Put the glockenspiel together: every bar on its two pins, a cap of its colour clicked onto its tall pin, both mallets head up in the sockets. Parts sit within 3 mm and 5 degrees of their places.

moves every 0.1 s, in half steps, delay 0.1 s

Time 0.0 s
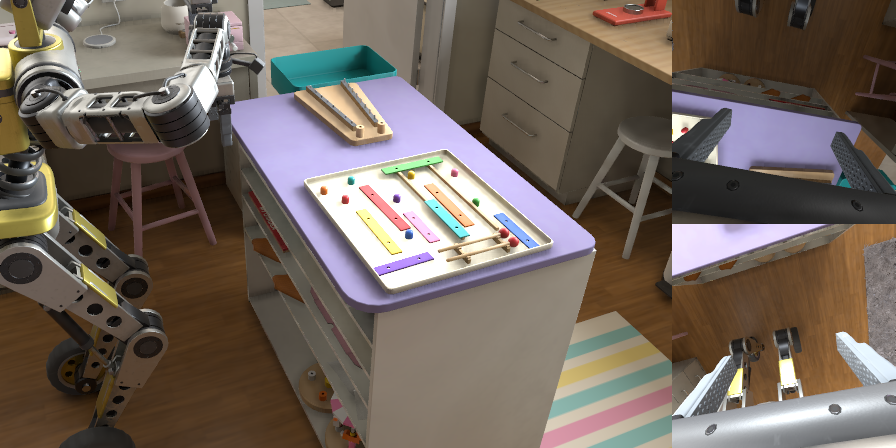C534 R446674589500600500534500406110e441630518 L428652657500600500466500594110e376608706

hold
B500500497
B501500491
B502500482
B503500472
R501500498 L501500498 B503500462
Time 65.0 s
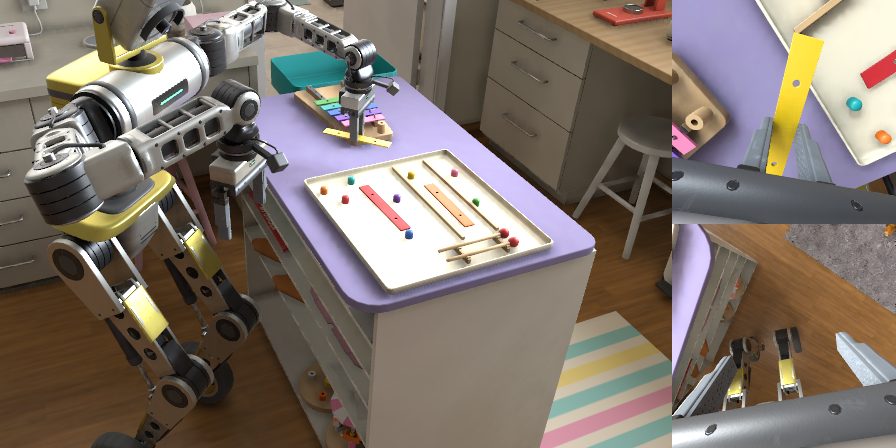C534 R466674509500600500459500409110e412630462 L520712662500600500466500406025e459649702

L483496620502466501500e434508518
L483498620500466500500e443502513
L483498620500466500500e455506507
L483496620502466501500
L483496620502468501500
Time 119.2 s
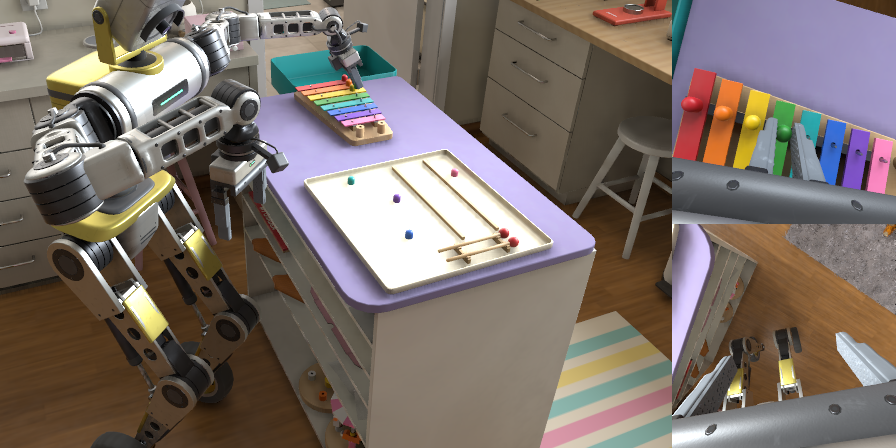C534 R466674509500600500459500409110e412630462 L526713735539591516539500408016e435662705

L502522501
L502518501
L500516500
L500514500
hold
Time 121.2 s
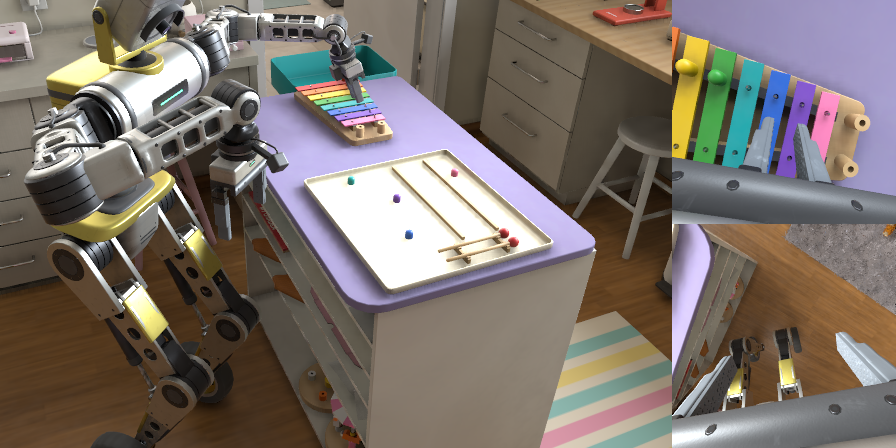C534 R466674509500600500459500409110e412630462 L524712707529595513539500408023e435661705

L492508372493500514500e545488499
L492508372492500516500e556484498
L493506370492498516500e567482494
L491506370493498514500
L492504372492500512500
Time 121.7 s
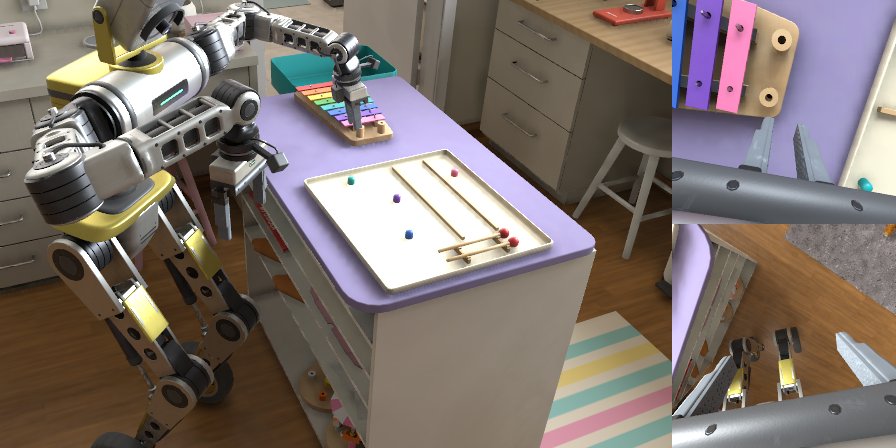C534 R466674509500600500459500409110e412629462 L521714668515599507540501409023e453655704

L492506372491500514500
L492506372493500514500
L491510379493500514500
L491514392494498513500
L495522422494498508500
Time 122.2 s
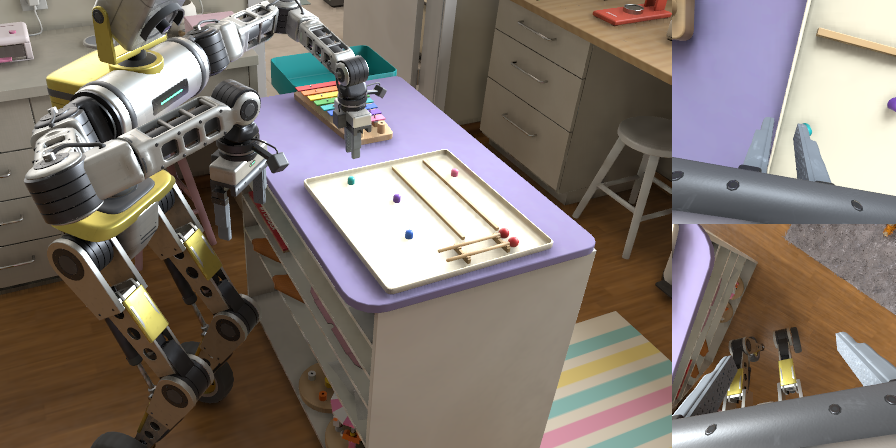C534 R466674509500600500459500409110e412629462 L518717634502600502541501409023e478646692

L498532462
L501528489
L501512498
hold
hold
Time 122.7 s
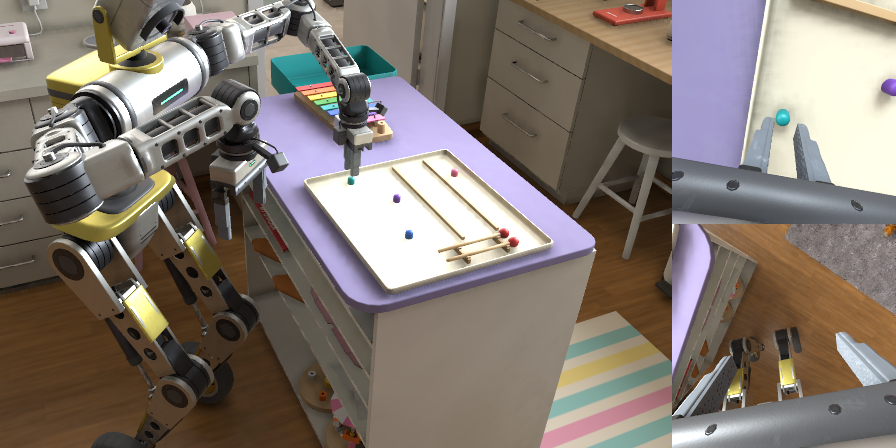C534 R466674509500600500459500409110e412629462 L518722629500600500541500409023e483646689

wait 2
L499516502499500502506
L499530502
L501534503
L500528500
Re500502500 L498516499500502500500e508496493
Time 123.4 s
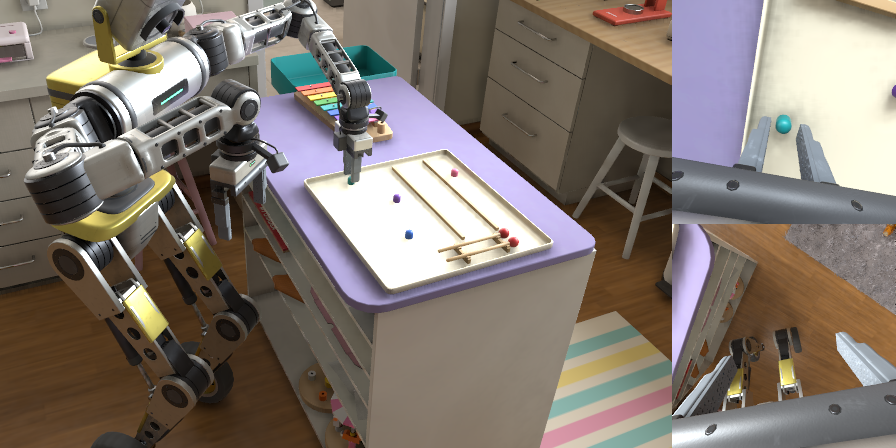C534 R466674509500600500459500409110e412629462 L518728629500600500541500409029e484647688

L500506500
hold
hold
L500500500500500500471
hold
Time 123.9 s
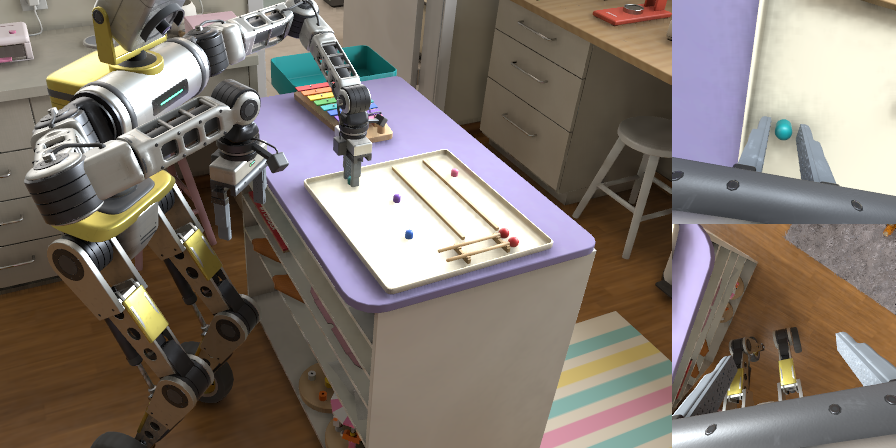C534 R466674509500600500459500409110e412630462 L518729629500600500540500408021e485647687

hold
hold
L500496500
L500480500
L499462502
L499444511
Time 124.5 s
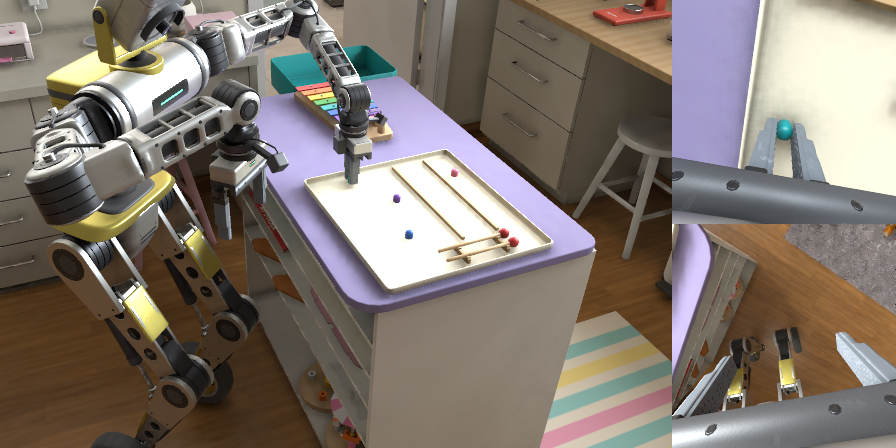C534 R466674509500600500459500409110e412630462 L518726629500600500540500408017e483646688

L503432526
L508448563
L510472602
L511486622
L512492625
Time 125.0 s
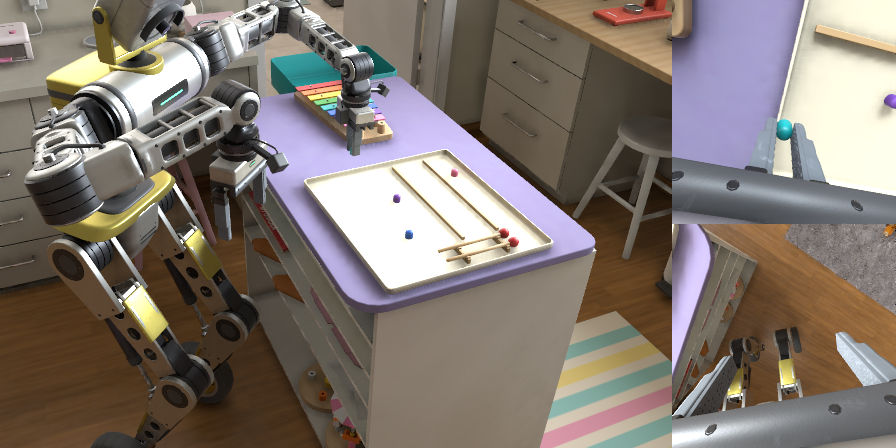C534 R466674509500600500459500409110e412630462 L519713646500600499540499408017e467650699

L512494625
L512494625e448526516
L512492625502502501500
L512492625
L510492624
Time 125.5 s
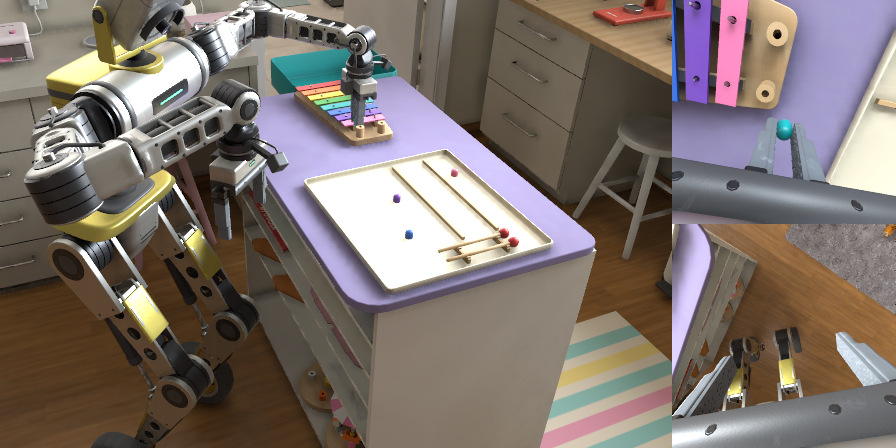C534 R466674509500600500459500409110e412629462 L523711678499600499540499408017e455655703

L512492625
L514492626501502498500e503500499
L514494621e515498496
L512498612e529492494
L510506595
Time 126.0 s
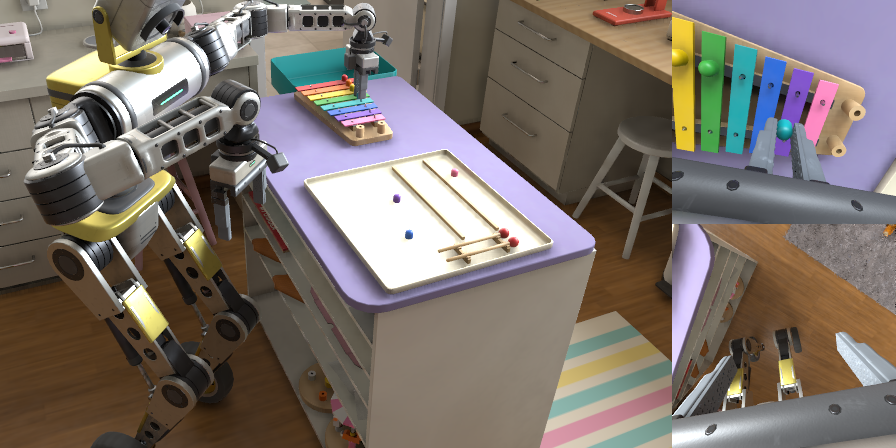C534 R466674509500600500459500409110e412630462 L526709715499600498539499408017e456654703

L509518560
L506528525
L504520506
hold
hold
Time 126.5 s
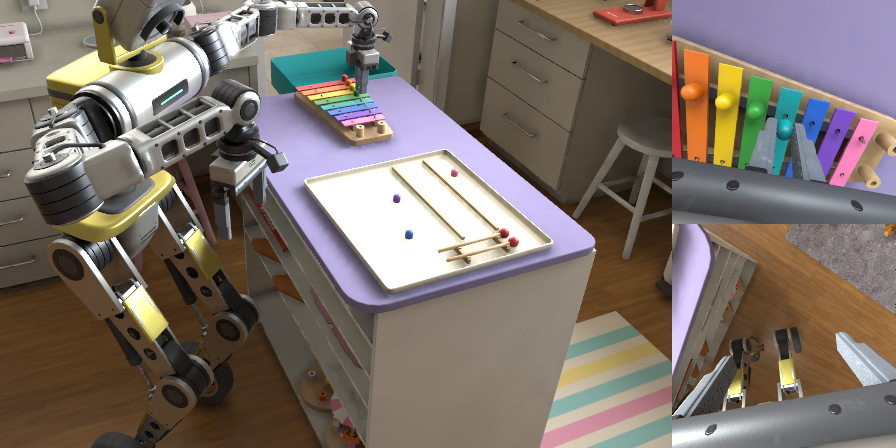C534 R466674509500600500459500409110e412630462 L527714726500600499539500408017e460653702

hold
L503510499
L503522499
L503522499502500501500
L500518500
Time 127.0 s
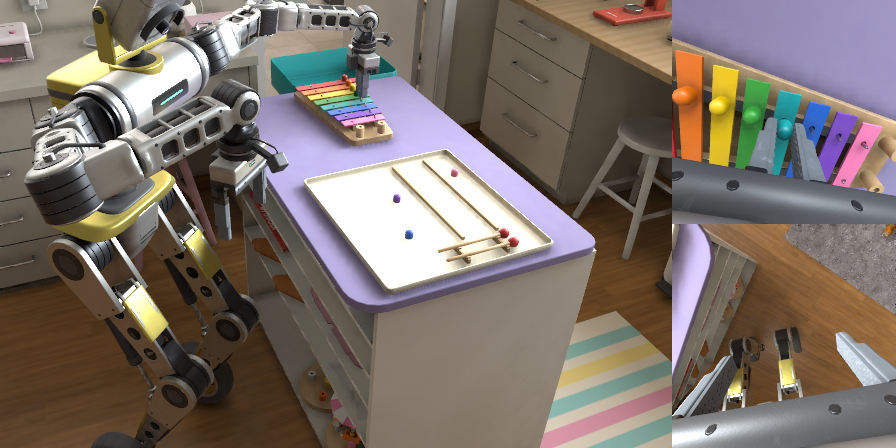C534 R466674509500600500459500409110e412630462 L527717726499600500539500408017e460652702

L500516500
L500514500
hold
hold
hold
L502504501500500500510
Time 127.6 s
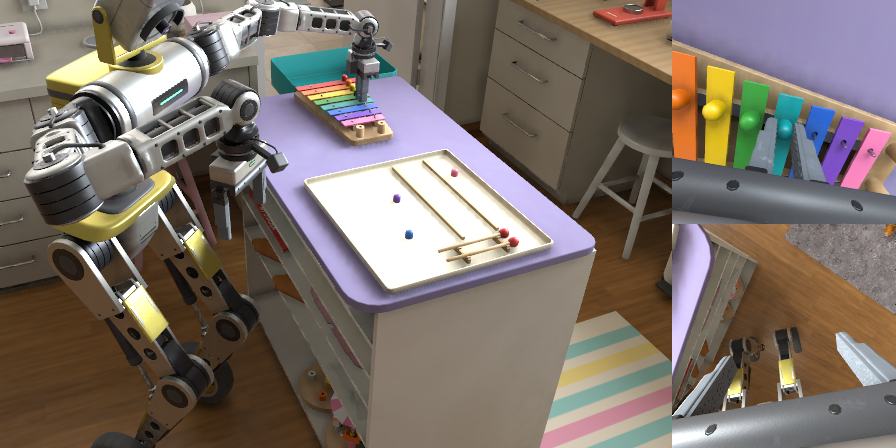C534 R466674509500600500459500409110e412630462 L527719726499600500539501408017e461652702

L502504501500500500506
hold
hold
L500488500
L500472500
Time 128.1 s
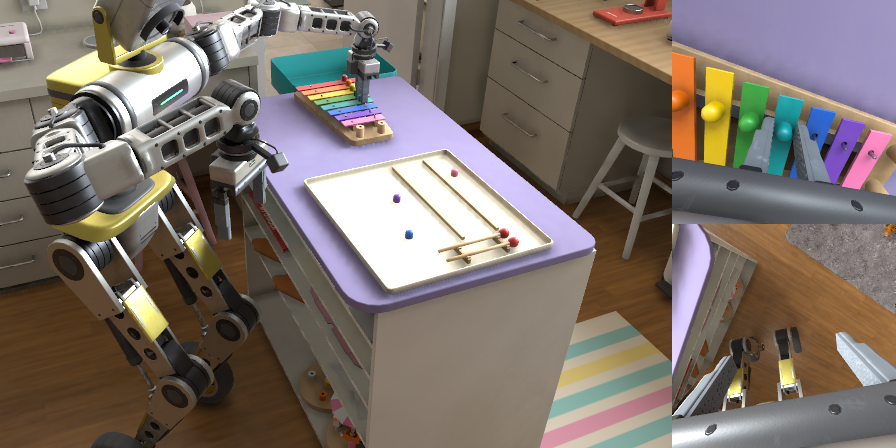C534 R466674509500600500459500409110e412630462 L527719726499600500539501408023e461652701

L501464483
L506464454
L512476424
L516492397
L515502383e504504497
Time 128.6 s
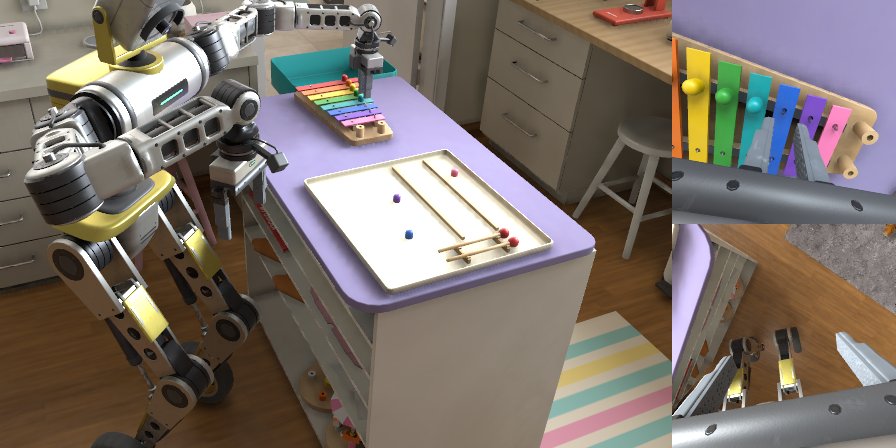C534 R466674509500600500459500409110e412630462 L530712710499600501539501408023e458652702

L517504380
L518502378
L518504378
L517504380498498499500
L517504380
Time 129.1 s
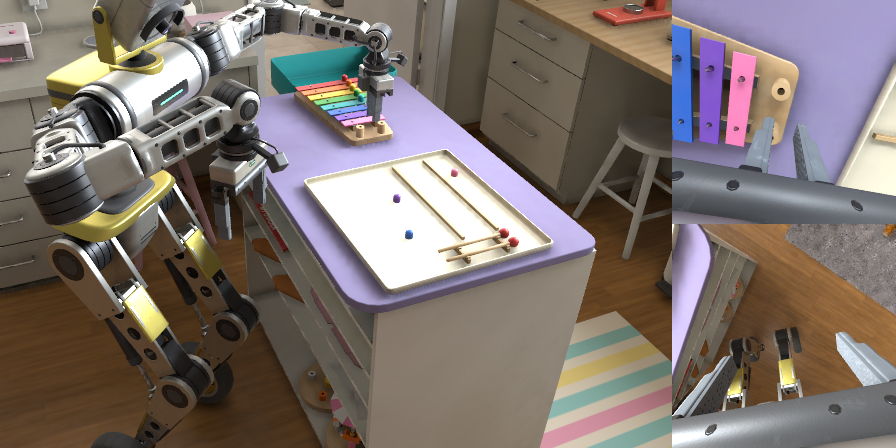C534 R466674509500600500459500409110e412630462 L534713677500600501539501408023e466650699

L517502380
L520502379
L518504378e567476452
L517504380e568474446
L519502381e567478439
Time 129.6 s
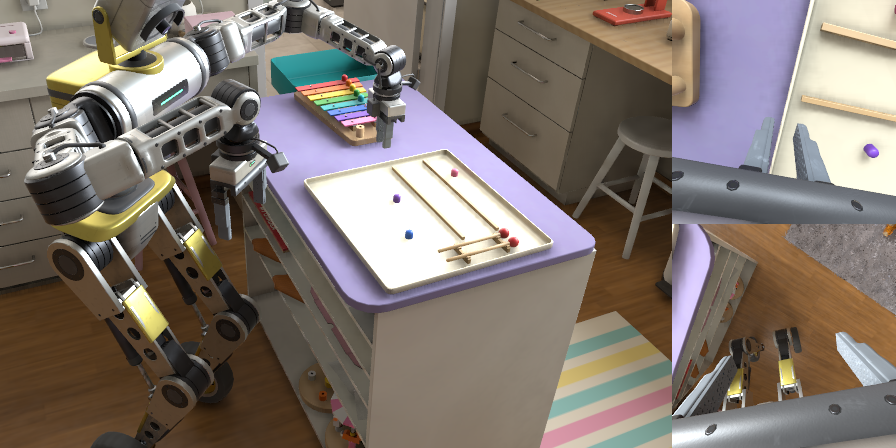C534 R466674509500600500459500409110e412630462 L539714643500600501539501408023e484644687

L517502380e567480428
L517502380
L519504381500498500500
L517504380
L517502380
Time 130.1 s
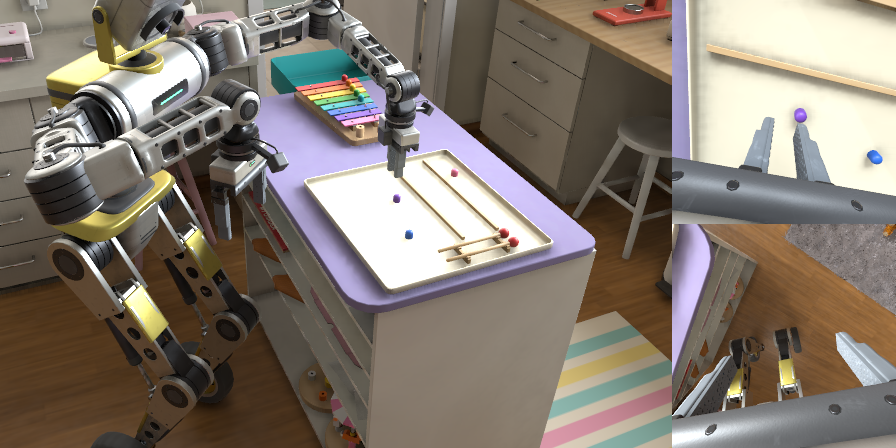C534 R466674509500600500459500409110e412629462 L543715609499600501540501408023e501640664

L517502380
L518504382
L517508389e520504397
L514514400
L509522429
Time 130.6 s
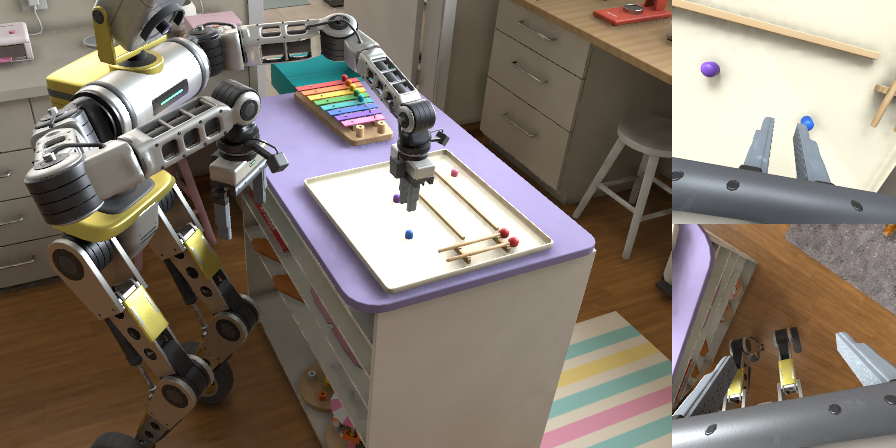C534 R466674509500600500459500409110e412630462 L548717578499600501540501408023e509643635

L505530467
L503526493
L502512501
hold
L500500500
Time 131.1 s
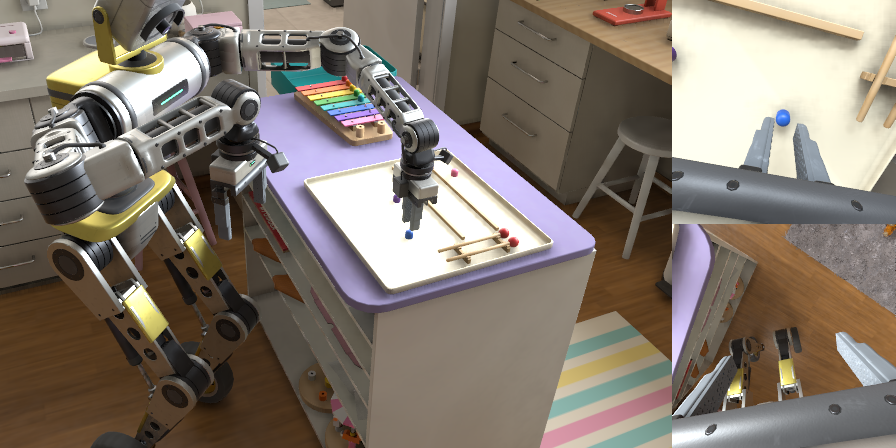C534 R466674509500600500459500409110e412630462 L548722573499600501540501408023e509646630

hold
L500508500498498499506
L499522502
L499532502
L500532500
L498524499501500498500
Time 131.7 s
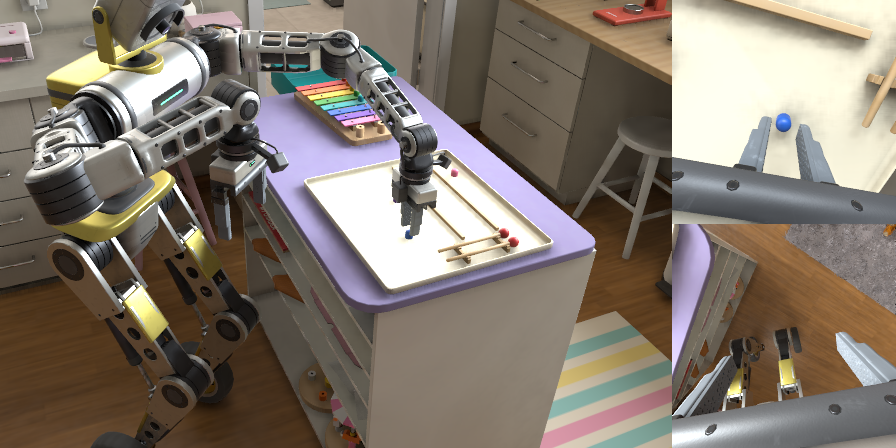C534 R466674509500600500459500409110e412630462 L548726574500600500541500409029e509648630

L499510502
hold
L500500500
hold
L500500500500500500471
L500500500
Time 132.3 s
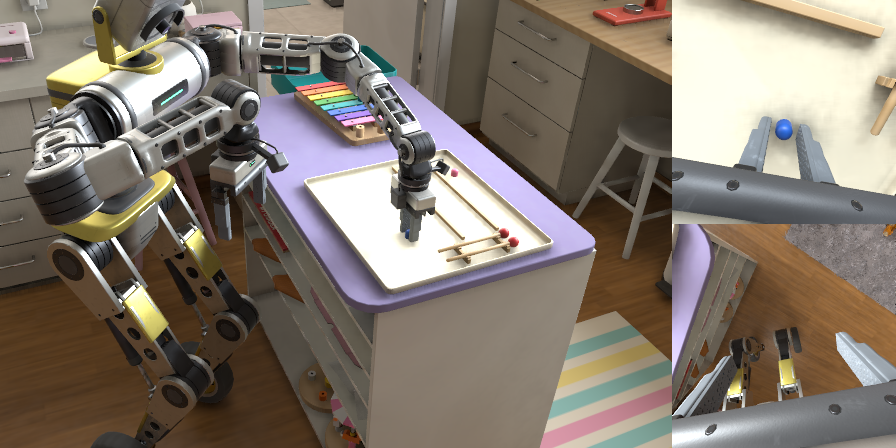C534 R466674509500600500459500409110e412630462 L548729574501600500541500409029e509649630

hold
hold
L500490500
L500470500
L499448506
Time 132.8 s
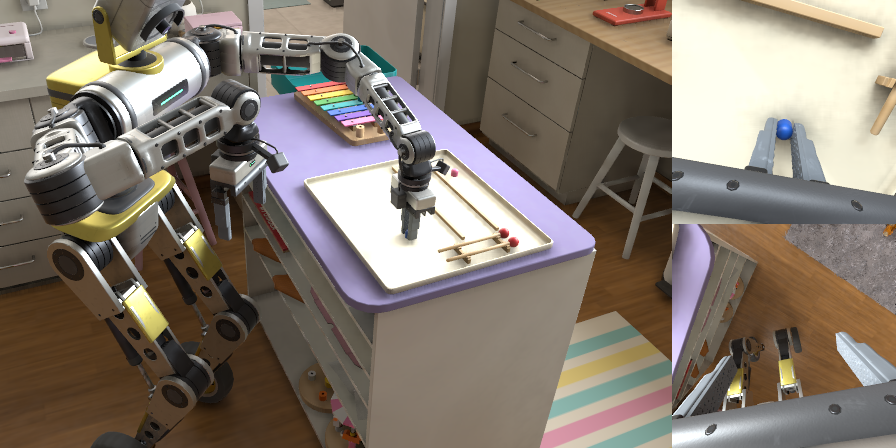C534 R466674509500600500459500409110e412630462 L548728574501600500541500409017e509649630

L498432519
L494440550
L488464592
L484484618
L482492627
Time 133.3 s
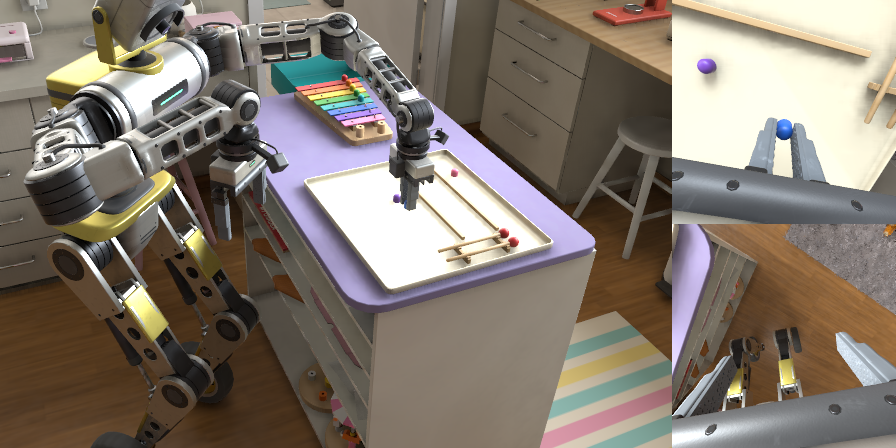C534 R466674509500600500459500409110e412630462 L546714589501600500541499409017e506640650

L481496628
L483496629
L484494627e444502595
L484494627e439504586
L482494627502502501500
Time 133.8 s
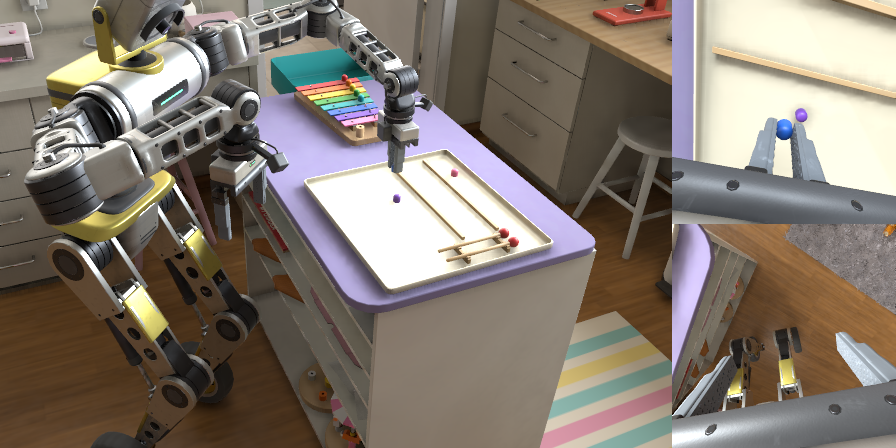C534 R466674509500600500459500409110e412630462 L542712624501600500541499409017e492641679

L481496628
L483494629
L484494627500500500500
L484494627
L484494627
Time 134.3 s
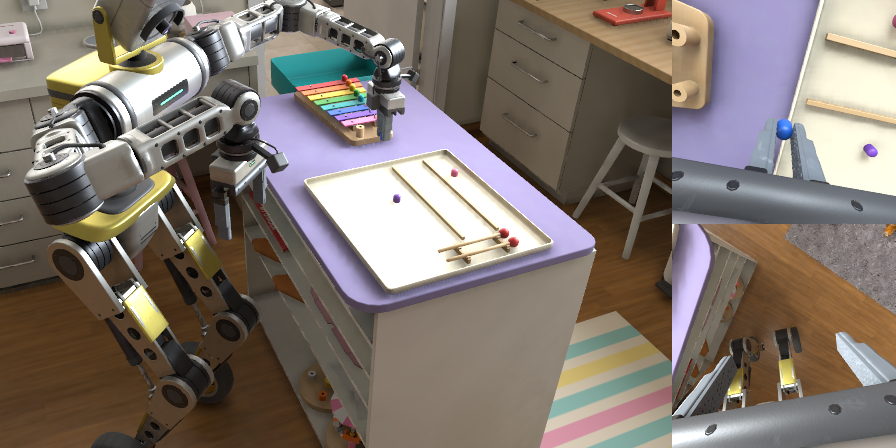C534 R466674509500600500459500409110e412630462 L537711660501600499540499408017e472648696

L484494627
L482496627
L483496629
L483494629e472518509
L485498621
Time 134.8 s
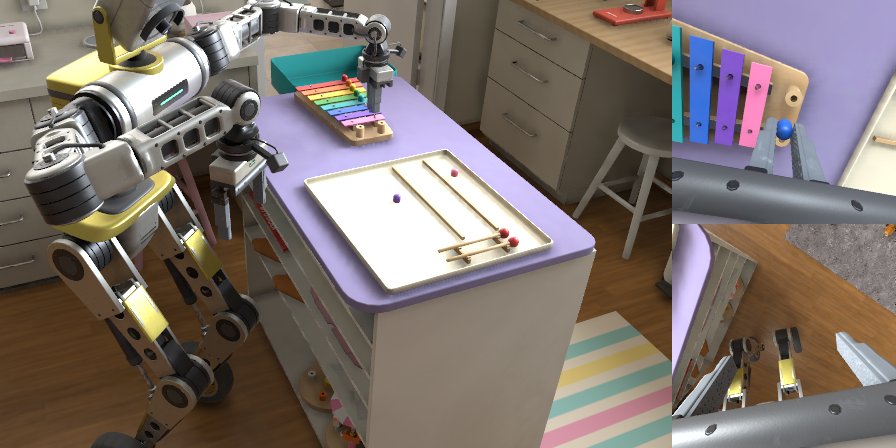C534 R466674509500600500459500409110e412630462 L533709692501600499540499408017e461651701

L486504609
L490512582502502501500
L496526542
L500526513
L501512503
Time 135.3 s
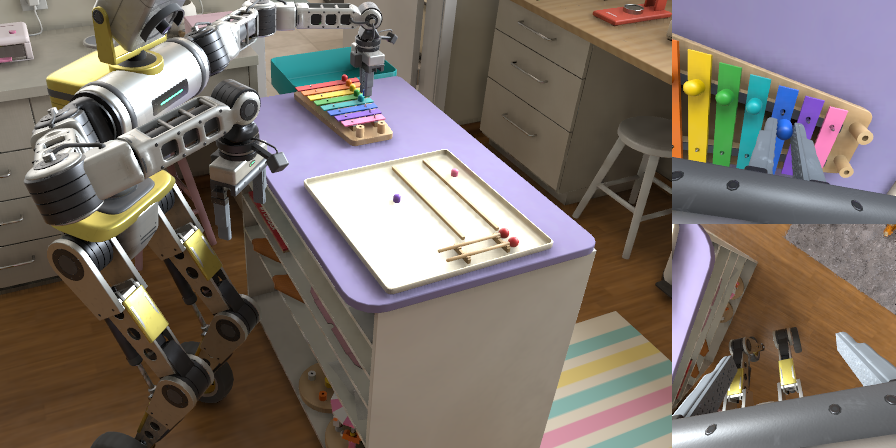C534 R466674509500600500459500409110e412630462 L530713717500600500540500408017e459653702

L500502500501500498500
hold
hold
L503512499
L503522499
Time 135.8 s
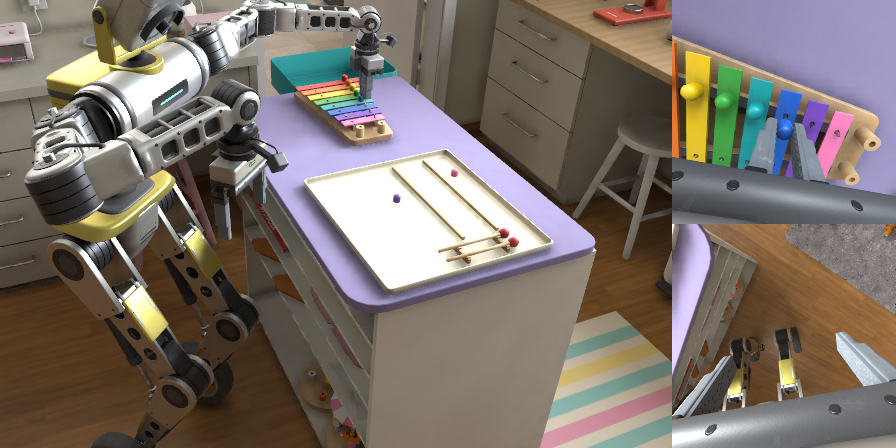C534 R466674509500600500459500409110e412630462 L530714718501600500540500408017e459653702

L503522499
L500518500
L500516500
L500514500
L500508500
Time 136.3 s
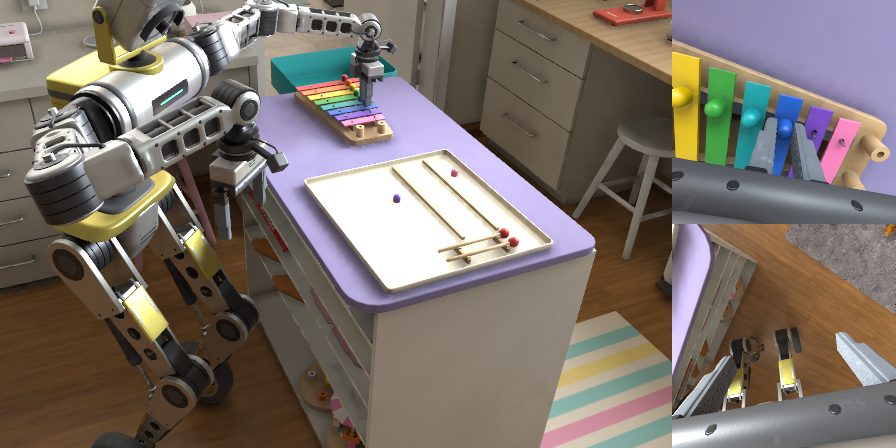C534 R466674509500600500459500409110e412630462 L530719718501600500540500408017e460653702

hold
hold
L500504500500500500510
L500504500500500500506
hold
hold
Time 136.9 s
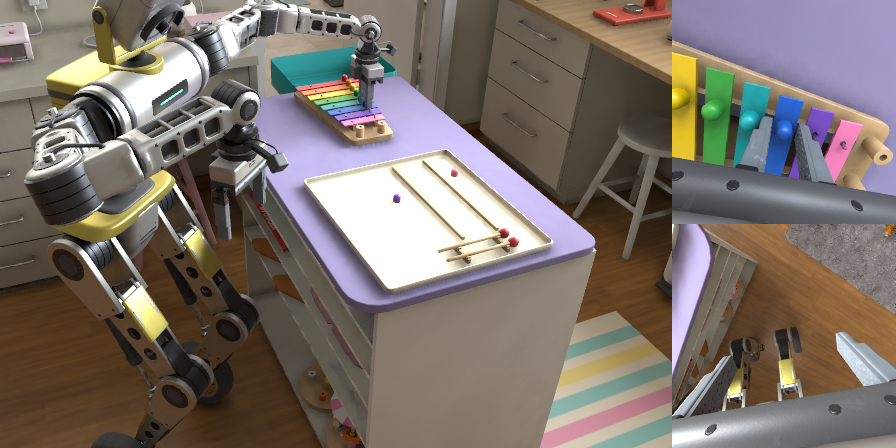C534 R466674509500600500459500409110e412630462 L530720718501600500540500408023e460653702

L500488500
L500470500
L503462479
L509466444
L514478409e501504498
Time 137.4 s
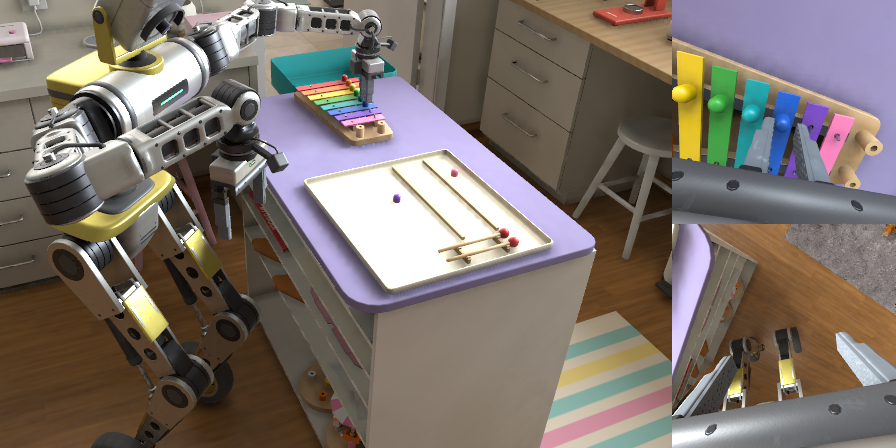C534 R466674509500600500459500409110e412630462 L530714714501600500540500408023e459653702

L516494386e513502495
L517504375
L519506372
L519506372
L517506371497498501500
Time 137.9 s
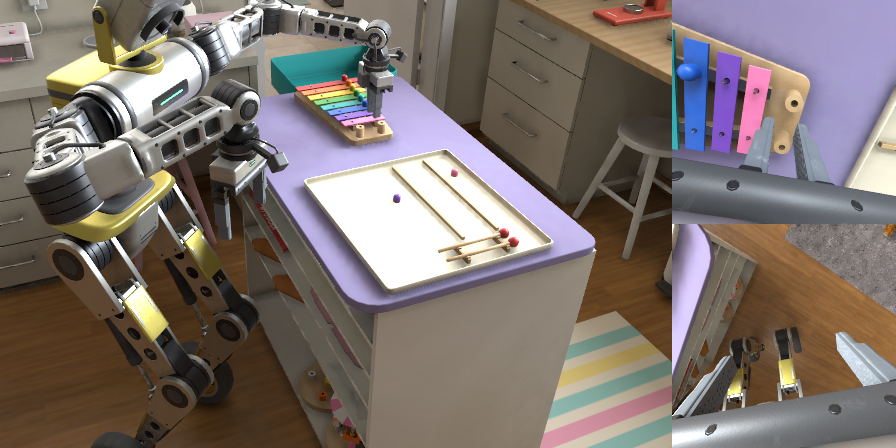C534 R466674509500600500459500409110e412630462 L534713685501600501540500408023e464651700

L517504371
L519504372
L519504372e571470447
L519504372500500500500
L520502372
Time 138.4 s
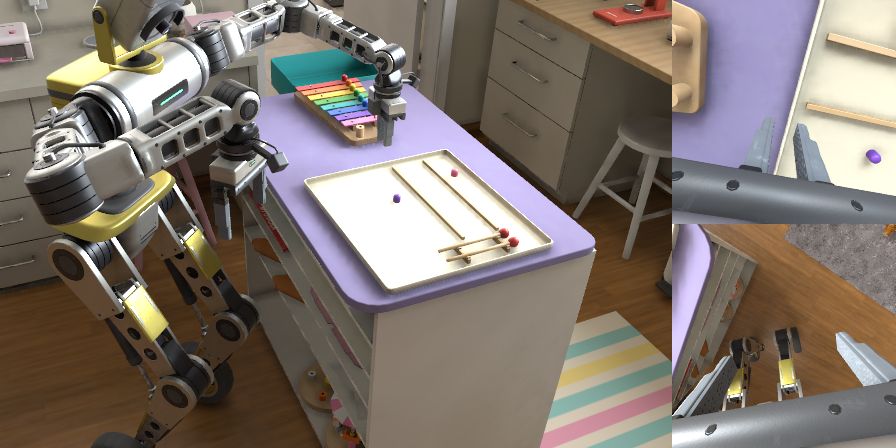C534 R466674509500600500459500409110e412629462 L540714646500600500540500408023e486643686

L518506373
L517510380
L516514390
L512522419
L506530459
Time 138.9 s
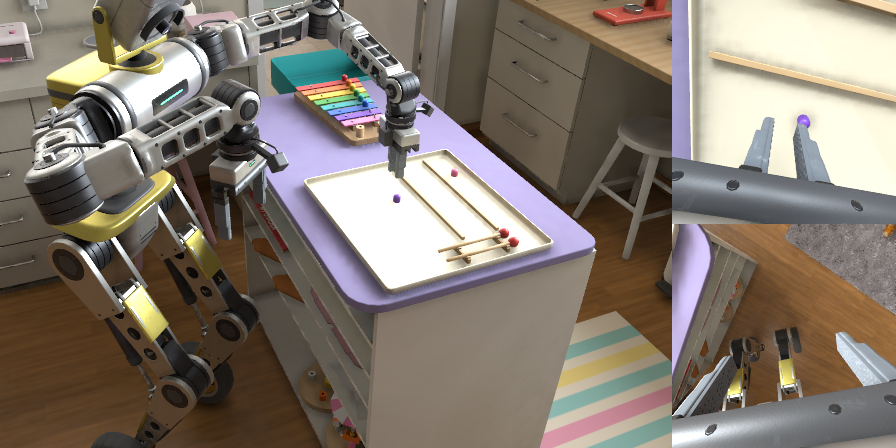C534 R466674509500600500459500409110e412629462 L544717615500600501540501409023e499641668

L501528487
hold
hold
hold
hold
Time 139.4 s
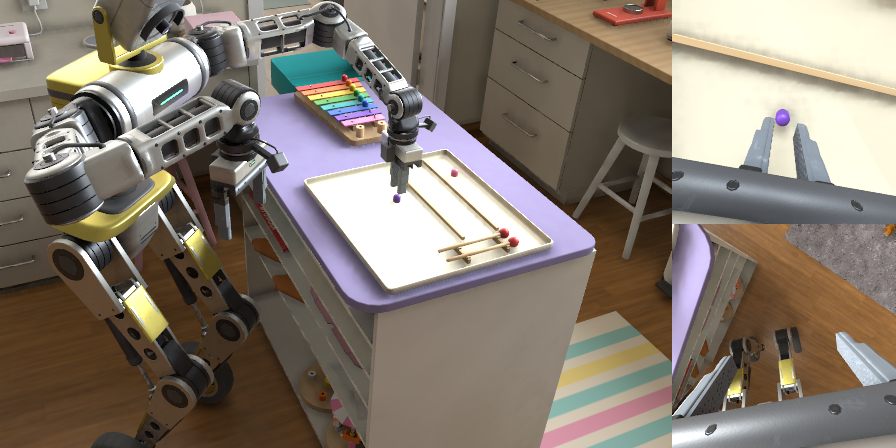C534 R466674509500600500459500409110e412630462 L544722610500600500540500409023e502643663

L499516502499498502506e503500495
L499532502
L499534502
L499530502
L500518500
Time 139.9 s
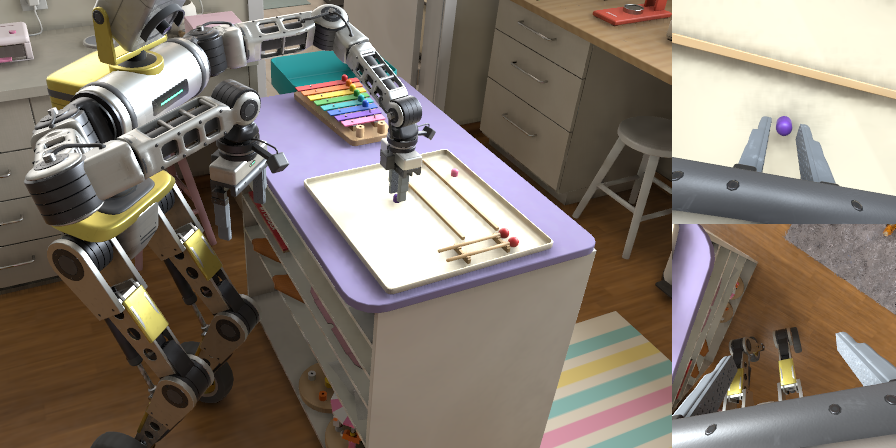C534 R466674509500600500459500409110e412630462 L544728610500600500541500409029e503644662

hold
hold
L500498500500500500471
hold
hold
hold
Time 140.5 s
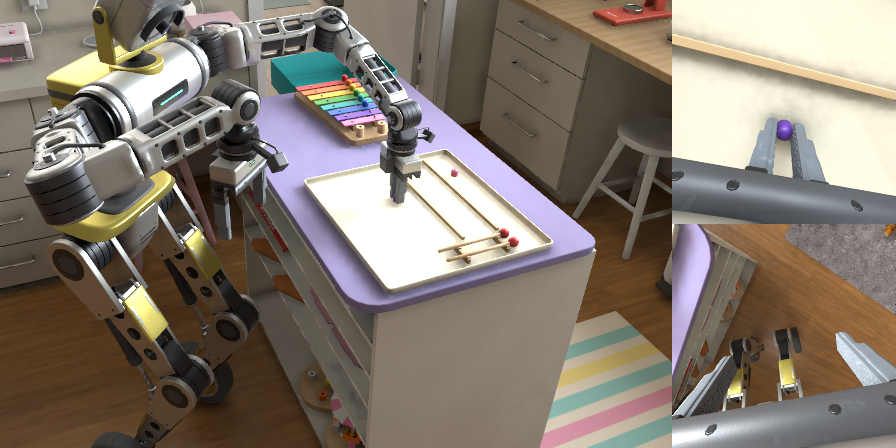C534 R466674509500600500459500409110e412630462 L544729610500600500541500409016e503645662

L500498500
L500482500
L499460502
L498440510
L495432529
L492450569
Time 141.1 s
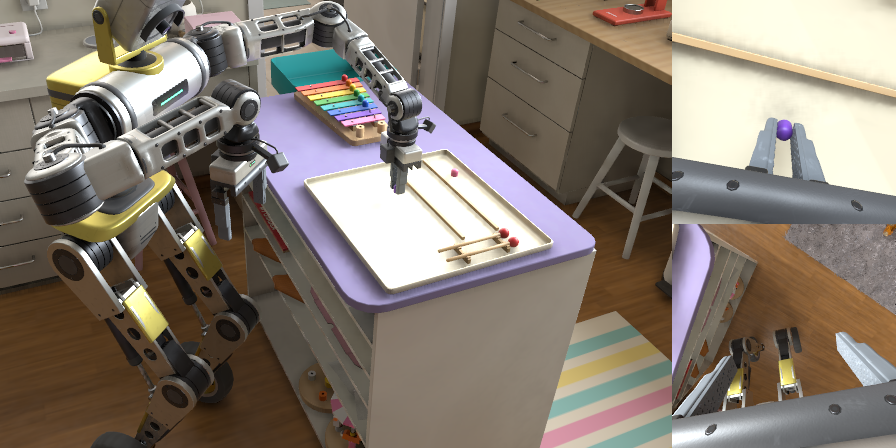C534 R466674509500600500459500409110e412630462 L544719612500600500541500409016e500641667

L488474605
L484488623
L485492626502502501500
L485492626
L485494626
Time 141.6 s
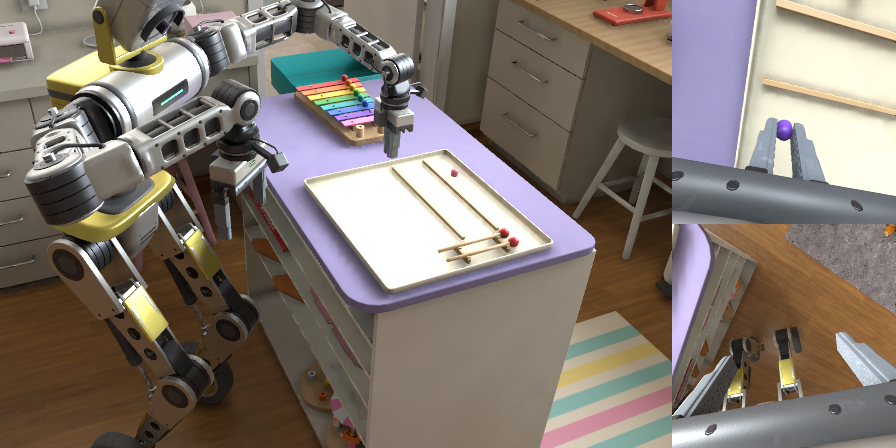C534 R466674509500600500459500409110e412630462 L540712642500600500540500409016e484644688

L484494627500500500500
L484492627
L485492626
L485492626
L485492626
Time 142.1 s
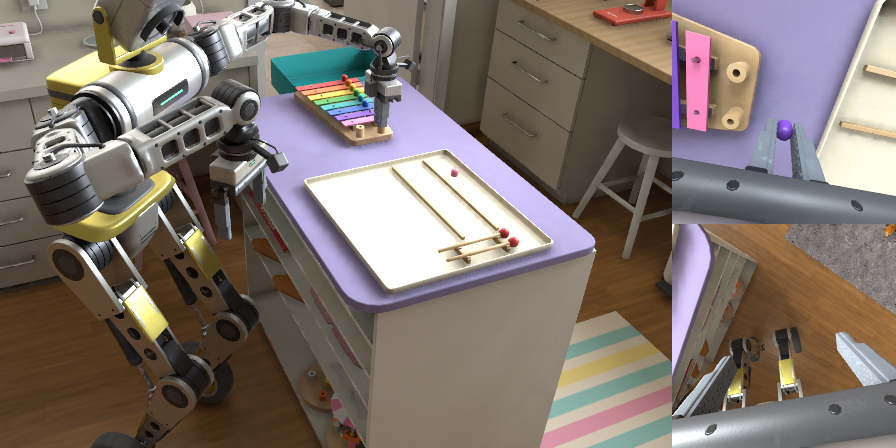C534 R466674509500600500459500409110e412630462 L536710677500600500540500409016e467650699

L486494624
L486500615e477514507
L487506598e488512503
L493518561
L500528524
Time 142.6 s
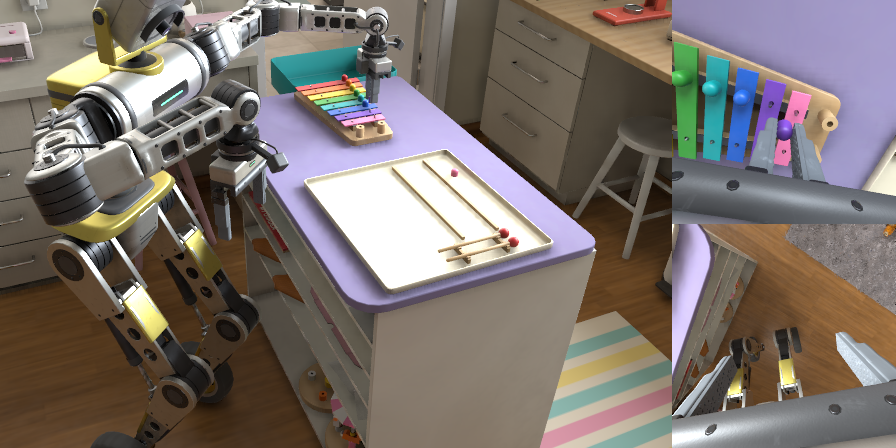C534 R466674509500600500459500409110e412629462 L533710708499600499541500409016e461652701

L500522504502502501500
hold
hold
hold
L501510498
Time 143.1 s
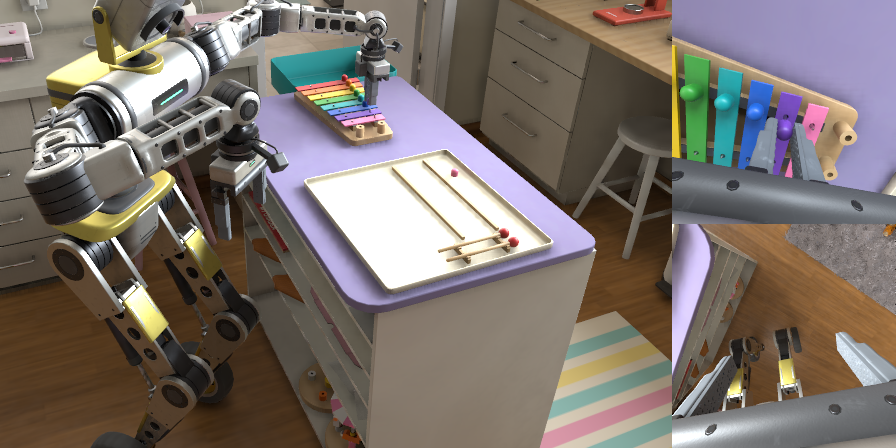C534 R466674509500600500459500409110e412630462 L533714709499600500540500408016e462652701

L501522498499500497500
L500522500
L500518500
L500514500
L500512500
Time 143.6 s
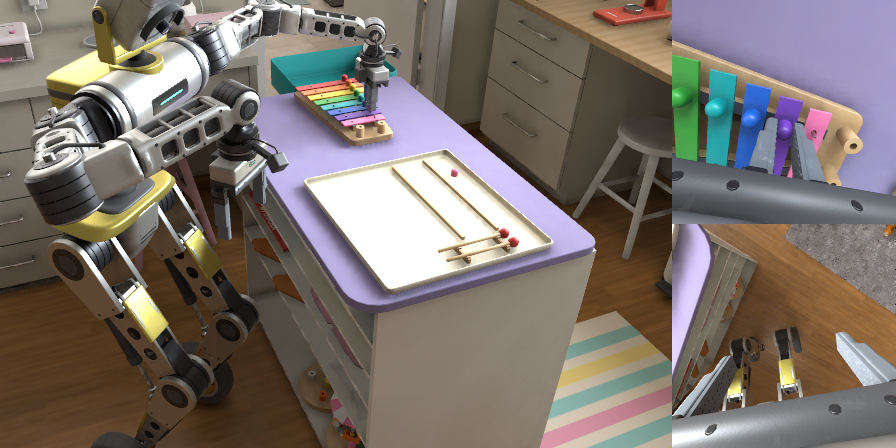C534 R466674509500600500459500409110e412630462 L533719709500600500540500408016e462652701

L500508500
hold
hold
L500504500500500500510
L500504500500500500507
hold
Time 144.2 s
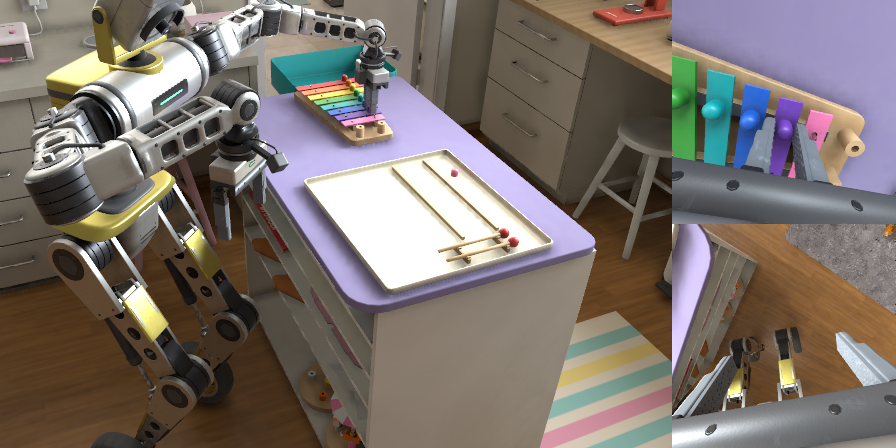C534 R466674509500600500459500409110e412630462 L533720709500600500540500408026e462652701

hold
L500490500
L500474500
L510464489
L525464465501504498500
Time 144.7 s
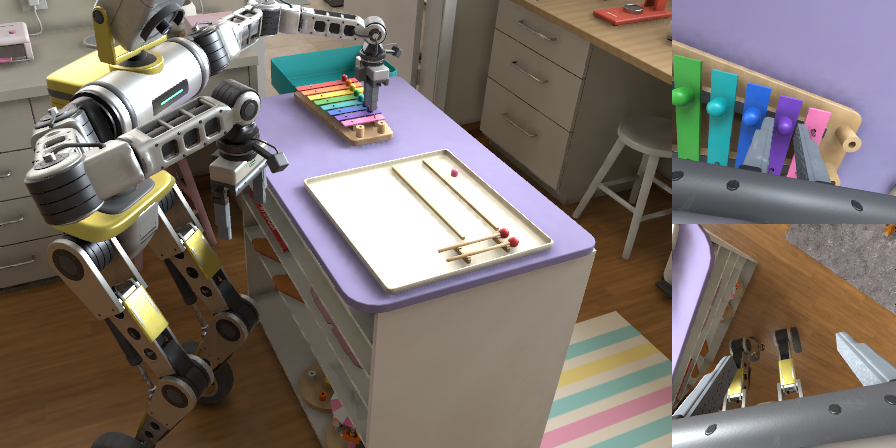C534 R466674509500600500459500409110e412630462 L533715708500600500540500408023e462652701

L547474438502508496500
L562492416503508495500
L569504404503510495500
L572506403503510495500
L572506403502510492500e567476452
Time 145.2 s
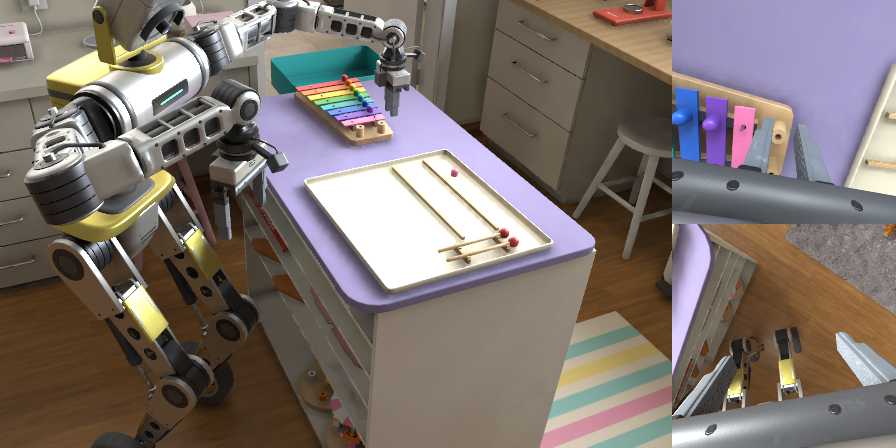C534 R466674509500600500459500409110e412630462 L550713686505600502532500405023e476647694

L572506403502510492500e568472444
L574502404502510492500e570480436
L572504403502510492500
L570506403502510492500
L572506403502510492500
